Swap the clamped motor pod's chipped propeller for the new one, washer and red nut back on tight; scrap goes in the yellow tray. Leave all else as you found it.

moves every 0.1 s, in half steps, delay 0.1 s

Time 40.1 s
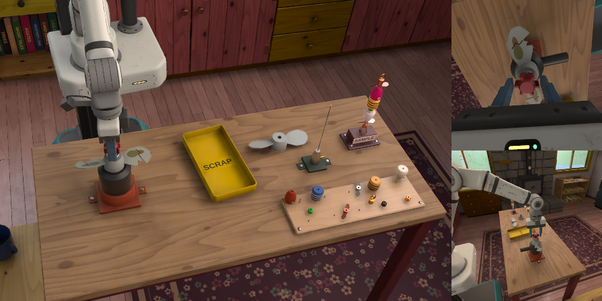C547 R444747479500600500506500600049e427652563

R503504499500582500500
R503504499500556500500
R504504500500526500500
hold
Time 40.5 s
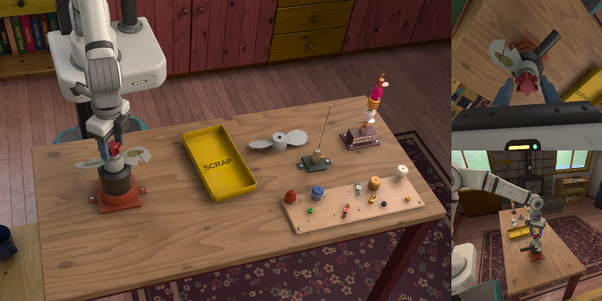C547 R444747479500600500547500588049e427652563

hold
R503502499502500501460
R503504497502500501460
R503504497500500500460
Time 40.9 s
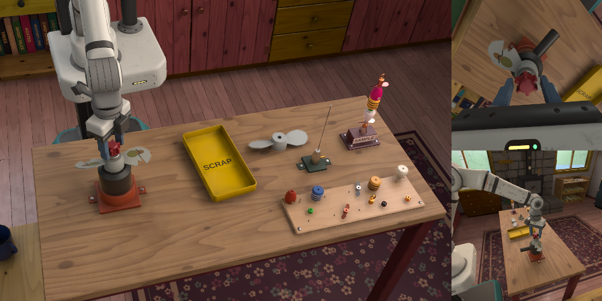C547 R444747479500600500548500588041e427652563

R503504499500500500460
hold
hold
R503504499499476502500
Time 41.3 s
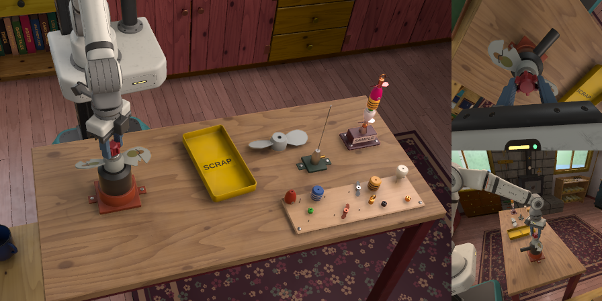C547 R444747479500600500548500588038e427652563

R503504499499432502500
R503502499499402502500
R503502499499392502500
R501502498499392502500
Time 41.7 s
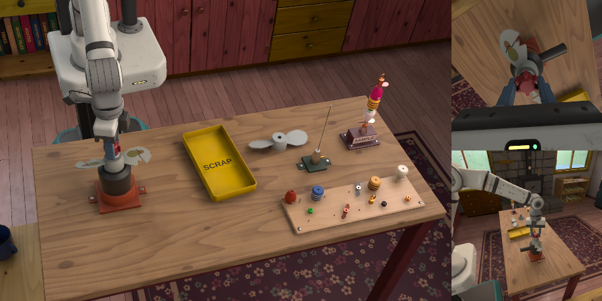C547 R444747479500600501488499599038e427652563

R501502498499392502500
R501502496497390501500
R501502496497390501500
R501502496497390501500
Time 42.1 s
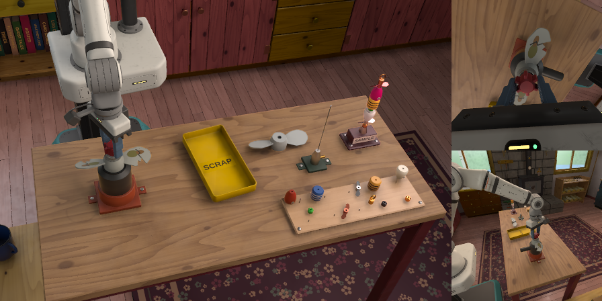C547 R444747479500600501420500560038e427652563

R503502497497390501500
R504502495497392501500
R504504495497392501500
R504504495498390499500
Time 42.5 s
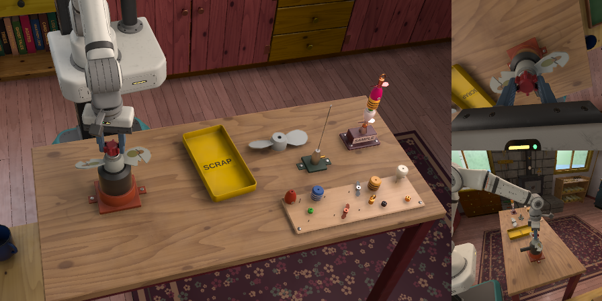C547 R444747479500600501401500485038e427652562

R504504495498390499500
R506504496498392499500
R506504496498392499500
R506504496498390499500
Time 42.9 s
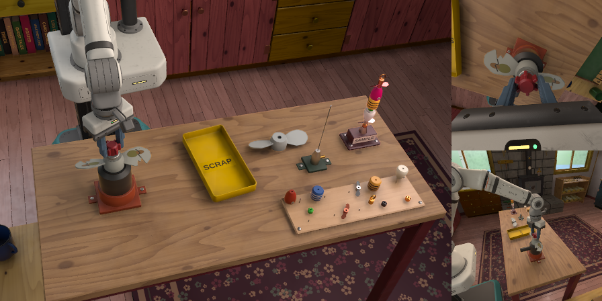C547 R444747479499600501442501419038e427652562

R506504496498390499500
R508502497498390499500
R508502497498392499500
R507502498498392499500
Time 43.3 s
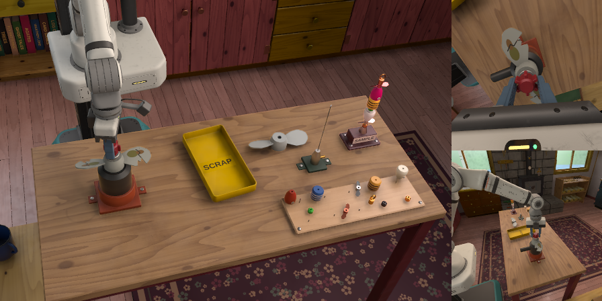C547 R444747479499600501518501402038e427652563

R507500498498390499500
R507500498500390500500
R507500498500390500500
R506498500500392500500
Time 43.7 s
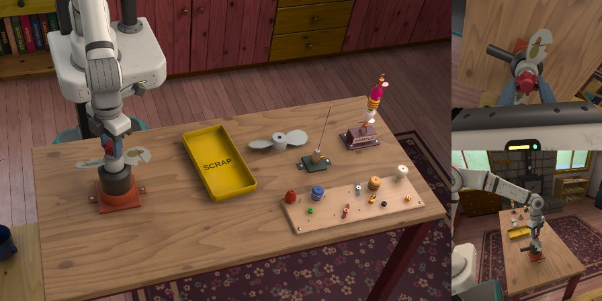C547 R444747478499600500584501445038e427652563

R506498500500392500500
R506498500500414500500
R504498500500456500500
hold
